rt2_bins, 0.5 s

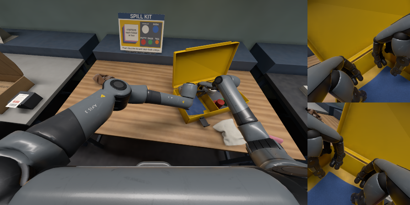R 606 -319 77, -11 24 -96, 93 36 -2, 23, tips 17 27 123, 25 67 125, 6 66 124, -13 40 67. L 580 -228 83, 2 -25 -97, -99 -13 1, 23, tips 17 -27 124, 25 -67 125, 6 -67 124, -13 -40 67. Base. Head 0 55. Camera 122 0 660, 57 0 -82, 0 -100 0

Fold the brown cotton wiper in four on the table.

0 122 127 161 128 128 128 193 128 128 128 128 128 128 128 128 128 128 128 128 122 130 162 130 127 126 193 128 128 128 128 128 128 128 128 128 128 128 128 128 128 128 128 128
